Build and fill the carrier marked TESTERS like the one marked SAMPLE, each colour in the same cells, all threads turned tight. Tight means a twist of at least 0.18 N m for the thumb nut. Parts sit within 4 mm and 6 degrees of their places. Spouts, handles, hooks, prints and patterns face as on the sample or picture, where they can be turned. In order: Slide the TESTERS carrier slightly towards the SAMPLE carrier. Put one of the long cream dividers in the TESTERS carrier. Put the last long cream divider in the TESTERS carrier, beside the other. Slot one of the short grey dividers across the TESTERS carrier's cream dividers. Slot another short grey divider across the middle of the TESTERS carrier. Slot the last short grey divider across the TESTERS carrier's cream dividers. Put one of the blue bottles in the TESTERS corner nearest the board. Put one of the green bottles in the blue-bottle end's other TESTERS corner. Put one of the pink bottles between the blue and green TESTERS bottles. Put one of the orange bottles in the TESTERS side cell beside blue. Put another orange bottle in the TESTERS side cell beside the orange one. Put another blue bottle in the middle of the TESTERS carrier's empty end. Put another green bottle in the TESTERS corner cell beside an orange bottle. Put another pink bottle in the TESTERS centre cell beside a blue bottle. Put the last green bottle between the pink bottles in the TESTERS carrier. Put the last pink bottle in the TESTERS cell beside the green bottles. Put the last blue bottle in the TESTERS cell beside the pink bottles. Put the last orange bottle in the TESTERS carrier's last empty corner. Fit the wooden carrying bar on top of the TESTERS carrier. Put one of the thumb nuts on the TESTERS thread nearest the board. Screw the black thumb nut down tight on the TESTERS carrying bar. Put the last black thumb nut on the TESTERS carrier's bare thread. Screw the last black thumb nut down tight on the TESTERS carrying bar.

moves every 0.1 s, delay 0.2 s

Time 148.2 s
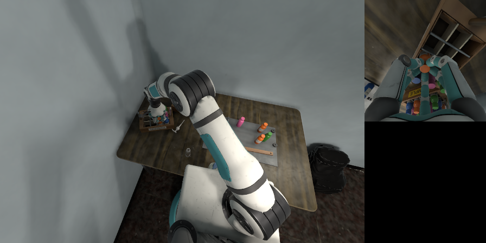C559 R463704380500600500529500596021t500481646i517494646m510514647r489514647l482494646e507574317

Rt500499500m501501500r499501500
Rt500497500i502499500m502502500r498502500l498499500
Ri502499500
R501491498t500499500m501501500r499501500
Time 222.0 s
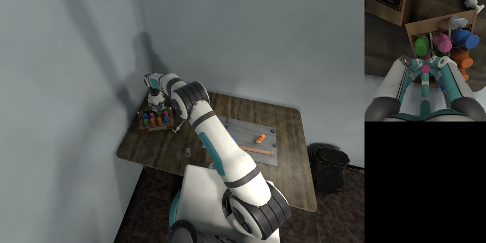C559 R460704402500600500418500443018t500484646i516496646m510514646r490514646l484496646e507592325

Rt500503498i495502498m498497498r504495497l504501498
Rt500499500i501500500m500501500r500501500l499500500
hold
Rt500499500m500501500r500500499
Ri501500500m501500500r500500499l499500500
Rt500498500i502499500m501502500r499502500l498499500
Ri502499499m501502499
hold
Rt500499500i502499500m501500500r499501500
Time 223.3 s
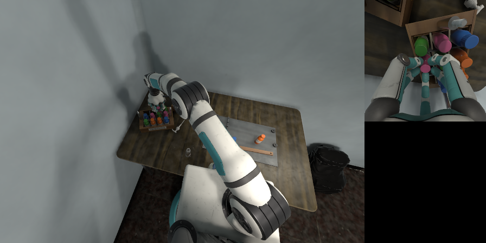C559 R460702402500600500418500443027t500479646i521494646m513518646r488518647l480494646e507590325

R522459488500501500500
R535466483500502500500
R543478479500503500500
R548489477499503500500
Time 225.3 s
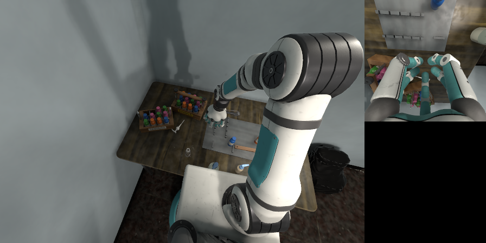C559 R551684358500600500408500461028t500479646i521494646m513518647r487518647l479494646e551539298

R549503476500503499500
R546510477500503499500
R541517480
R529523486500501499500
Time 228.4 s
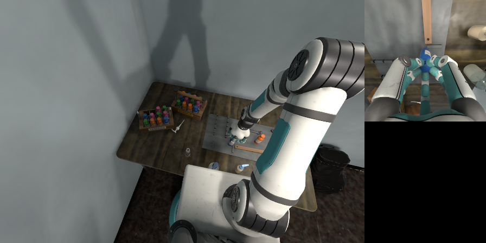C559 R579702344500600500406500466018t500482646i517494646m510513646r491513646l484495646e567546306

R468465512500498500500
R458474517500497500500
R453481520499497501500
R452484520500497501500
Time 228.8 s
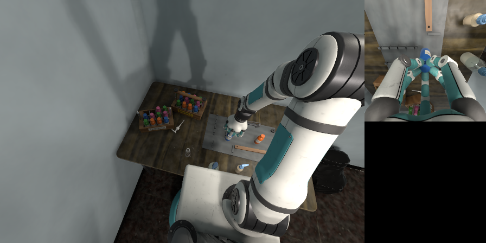C559 R566686350501600500407501464018t500482646i517494646m510513646r491513646l484495646e558538296

R451485519500497501500
R451485519500497501500
R451485520500496501500
R452486520500496501500
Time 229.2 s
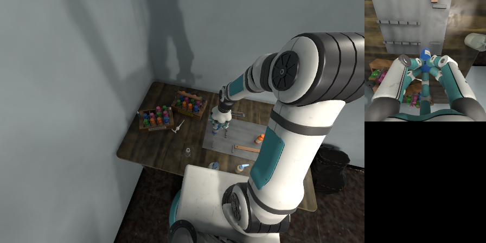C559 R545680359500600500408500460018t500482646i517494646m510513646r491513646l484495646e549537295

R452486520500497501500
R452485520500497500500
R451485519501497500500
R451485519501497501500
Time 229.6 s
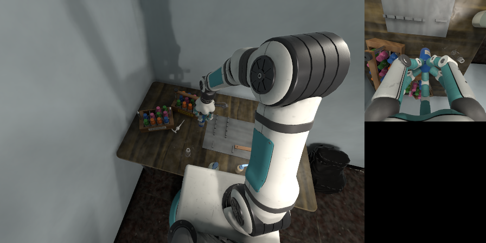C559 R527675367500600500410500456018t500482646i517494646m510513646r491513646l484495646e543539297

R452485519500496501500
R452485520500496501500
R452485520500497501500
R452484520500497501500
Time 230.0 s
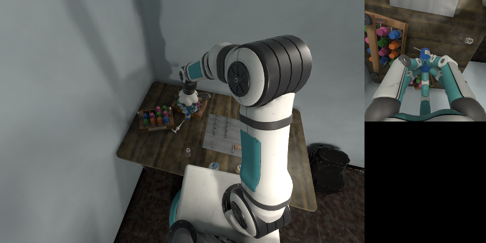C559 R506669375501600500413500451018t500482646i517494646m510513646r491513646l484495646e535542300

R451485520500497501500
R451486520501497500500i484506491r512484489l515506491
R451489519501496500500
R450492519500496501500
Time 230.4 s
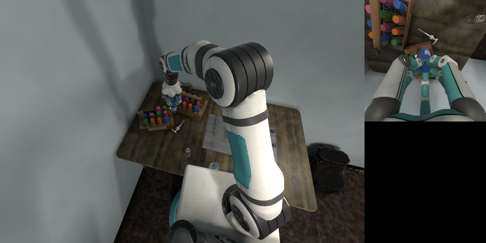C559 R482662386501600500415500447018t500482646i517494646m510513646r491513646l484495646e524551306

R451498520500497501500
R451504520501497501500
R456515518501497501500
R463527515500497501500
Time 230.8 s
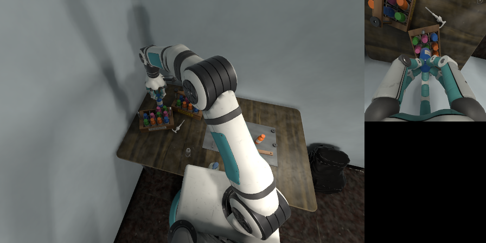C559 R460662395500600500418500442018t500482646i517494646m510513646r491513646l484495646e513564314

R475533510
R488532505
R496522501
R500509499501500500500
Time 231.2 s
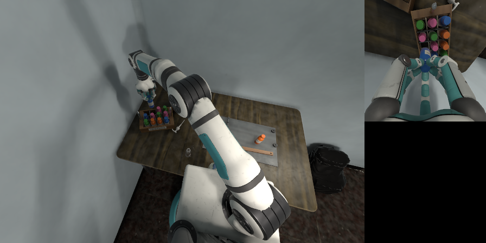C559 R449675399500600499420500440018t500482646i517494646m510513646r491513646l484495646e505582320

hold
hold
Rm489485490r512484488l515505491
hold
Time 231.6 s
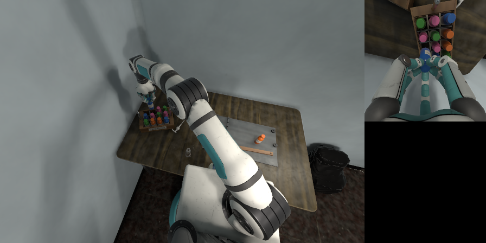C559 R448678400500600500420500440018t500482646i517494646m510513646r491513646l484495646e505583320

R501498498
hold
hold
hold
R501510498
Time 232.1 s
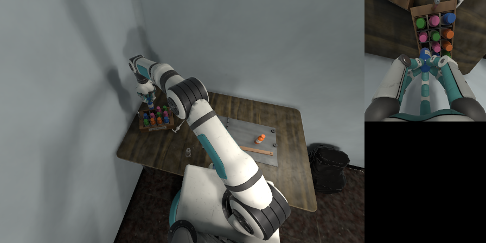C559 R448677400500600500420500440018t500482646i517494646m510513646r491513646l484495646e505583320

R501522498
R501534498
R500538499
R501538498
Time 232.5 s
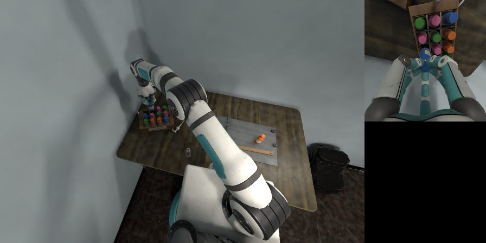C559 R448686400500600500420500440018t500482646i517494646m510513646r491513646l484495646e504587321

R501533498
R501525498
R501517499
R501508499i485506491m489485489r512483487l514505492
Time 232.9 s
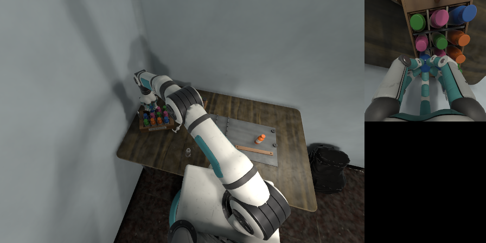C559 R448701399500600500420500440018t500482646i517494646m510513646r491513646l484495646e502596323

hold
hold
hold
Rt500506497i492503496m494492495r507491494l507503496
Rt500501500i499500500m500499500r500499500l501500500
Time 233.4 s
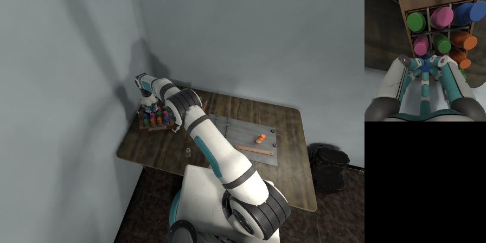C559 R448703399500600500420500440020t500481646i518494647m511514647r490514647l483494646e502598324

Rt500499500i501500500m500501500r500501500l499500500
Rm500501500r500501500
Rt500499499i501500499m500501499r500500499l499500499
Rm501501499r499501499
Rt500498500i502499500m501502500l498499500
Rt500498500r498502500
R501491499m501501500r499501500
R501477499i501500500m501502500r498503500l498500500
R508465497m501502500
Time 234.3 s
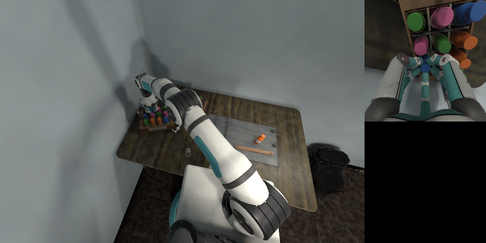C559 R448704399500600500420500440024t500479646i520493646m512516646r489515646l481493646e502598323

R519459493500501500500i501500500
R532462489500502500500t500500501r499501501
R543472486500502500500l499500501
R551485485500503500500
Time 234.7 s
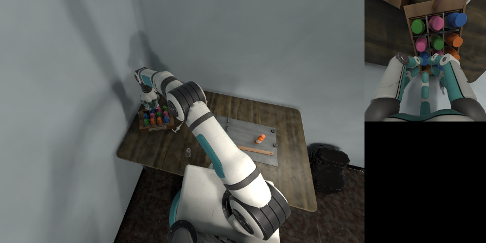C559 R453689398500600500419500441028t500478646i521493646m513518646r487518646l479493646e507580320

R553493484500503500500
R553497483500503500500t500499500
R553498483499504499500
R554498484499504499500
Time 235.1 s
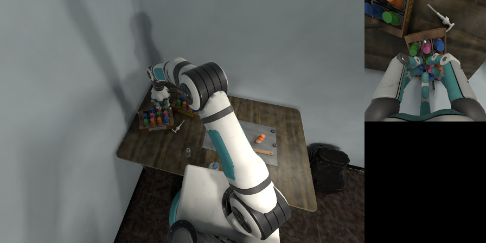C559 R472684393499600501417500444029t500478647i521493646m513518646r486518647l478493647e515567317

R554499484500503500500
R553499484500503500500
R553499483500503499500
R553499484500503499500
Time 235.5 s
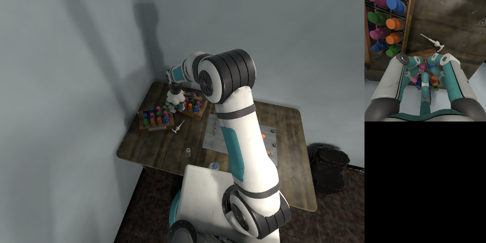C559 R497684385499600500414499449030t500477647i521493646m513518646r486518647l478493647e529554312

R553499484500503500500
R554499484500504500500
R554499484500504499500
R553499484500503499500
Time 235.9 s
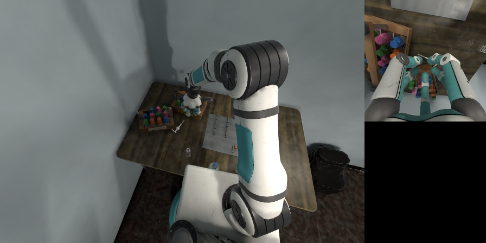C559 R520684379499600500412499453030t500477647i521493646m513518646r486518647l478493647e539547308

R553499483499503500500
R553499483499503500500
R553499484500503499500
R553499484500503499500
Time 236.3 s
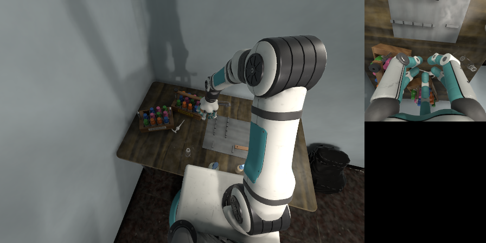C559 R542684372499600500409499458030t500477647i521493646m513518646r486518647l478493647e549543305

R553499484500504499500
R554499484500504499500
R554499484500503500500
R553499484500503500500
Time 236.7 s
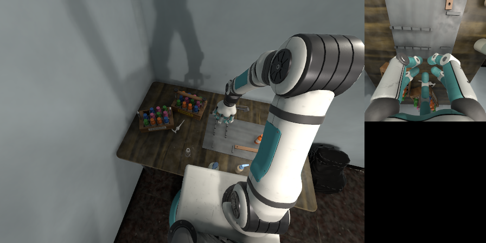C559 R565684365500600500407500462030t500477647i521493646m513518646r487518647l478493647e559541301

R553499484500503499500
R553499484500503499500
R553500484500504499500
R553500484500504499500
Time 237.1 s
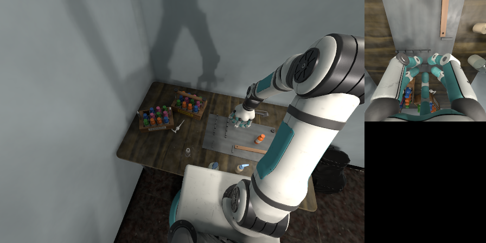C559 R587684359499600500406499466030t500477647i521493646m513518646r487518647l478493647e568541298

R553501484500503499500
R551506484500503500500
R548513485
R538520488500501499500
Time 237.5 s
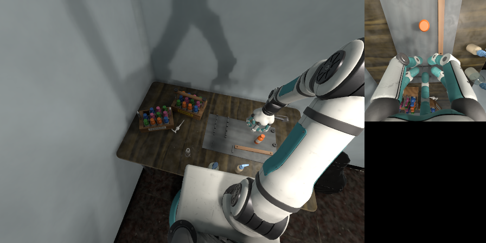C559 R607684353500600500404500471030t500477647i521493646m513518646r487518647l478493647e576542297

R523525493500501499500
R511521496
R503510498
hold
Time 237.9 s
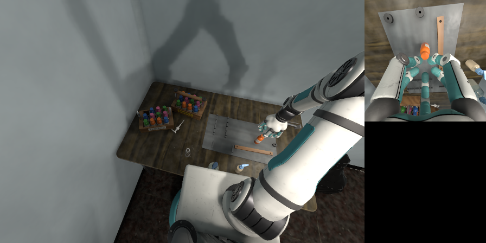C559 R623694348499600500404499473030t500477647i521493646m513518646r487518647l478493647e587550300

R499499499
hold
hold
hold
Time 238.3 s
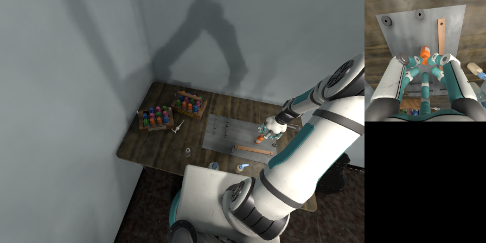C559 R624695348500600500404500473030t500477647i521493646m513518646r487518647l478493647e588550300

R498500500
hold
hold
hold
R500508499500501500500
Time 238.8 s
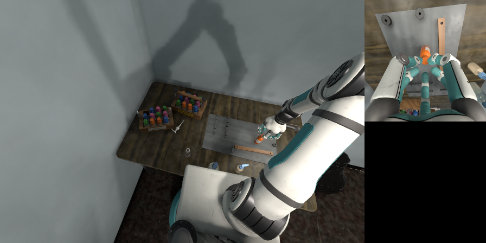C559 R624695348500600500404500473030t500477647i521493646m513518646r487518647l478493647e588550301

R500517499500503500500
R500520499
R500516499
R500508499
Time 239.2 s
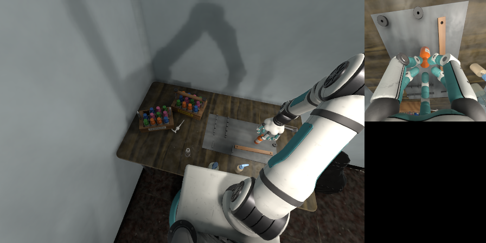C559 R624700348500600500403500476030t500477647i521493646m513518646r487518647l478493647e589552302

R500502499
hold
hold
Rt500502500i499501500m499499500r501498500l503500500
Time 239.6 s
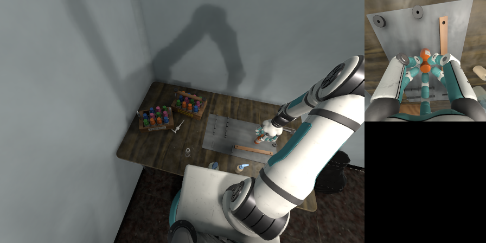C559 R624704348500600500403500476030t500477647i521493646m513518646r487518647l478493647e591555304

Rt500505500i496502500m497496500r503496500l506501500
Rt500505500r503496500l506502500
Rt500505500i496502500m497496500r504495500l506502500
Rt500505500i495501500r504495499
Rt500502499i499500499r502498498l503501498
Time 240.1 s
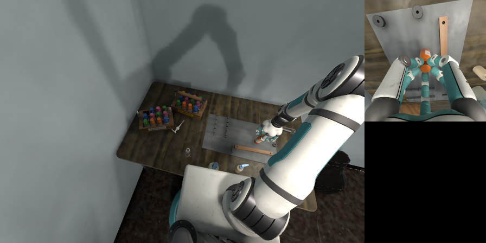C559 R624704348500600500403500476022t500482647i518494647m511515647r489515647l483494648e590555304

Rt500506496i492502495m494492495r505492494l510503494
Rt500510493i486505491m490487490r509487490l516506490
R500497499t500513492i482506489m488484488r511484489l519507488
R500486499i483506490
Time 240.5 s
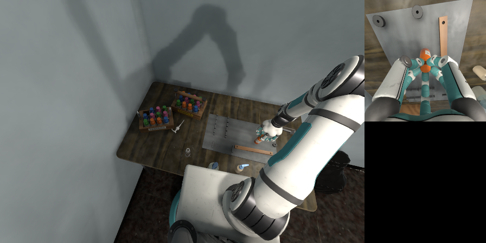C559 R624704348500600500403500476019t500483646i517494646m511514647r490514646l484495647e590555304

R497474500t500512494m489486490l518506489
R485466504t500508496i489504494m492490493r507490494l513504493
R470464507500499500500t500509496i488504494m491489493r508489493l514504492
R457471510500498500500t500510495i486505493m490488492r509487492l516505491
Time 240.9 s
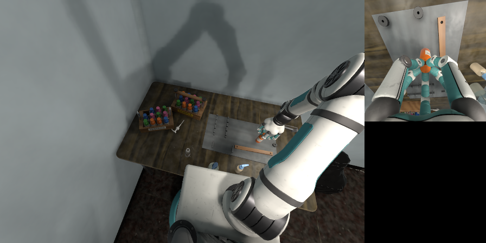C559 R621695349500600500403500476018t500483646i517495646m510514646r490514646l484495647e586549301

R450481512500497500500t500512494i484505491m489486490r510486491l517506490
R447487513500496500500t500512493i483506490m489485489r510485490l518506489
R447488514500496501500
R447489513500496501500i484506490
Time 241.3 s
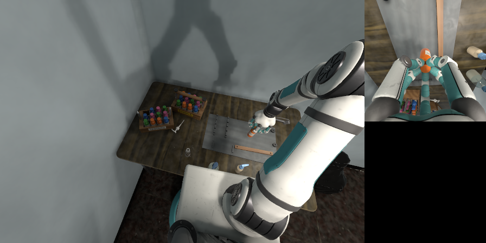C559 R601685354501600500404501472018t500483646i516495646m510514646r490514646l484495647e573542298

R447489513500496501500
R447489513500496501500
R447488513500496501500
R447488513500496500500
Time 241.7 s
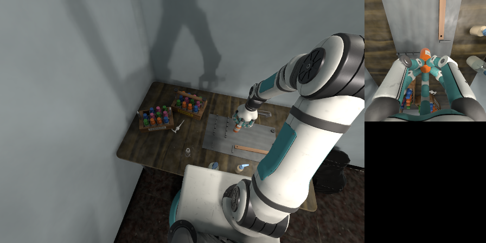C559 R578681360500600500406500466018t500483646i516495646m510514646r490514646l484495647e563539297

R447489513500496500500
R447489513500496501500
R448488513500496501500
R448488513500496501500
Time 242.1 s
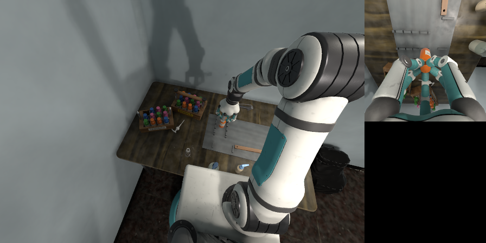C559 R555676366501600500408501460018t500483646i516495646m510514646r490514646l484495647e553539297

R448489513501496501500
R448489513500496501500
R448489513500496501500
R448488513500496501500
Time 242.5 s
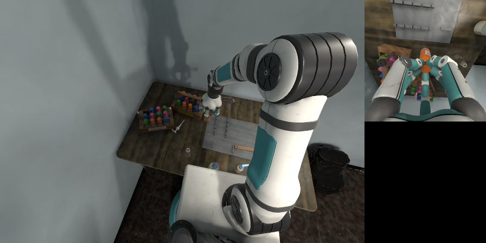C559 R533672373501600500411501455018t500483646i516495646m510514646r490514646l484495647e544540299

R448488512500496501500
R447488513500496501500
R447488513501496501500
R448488513501496501500
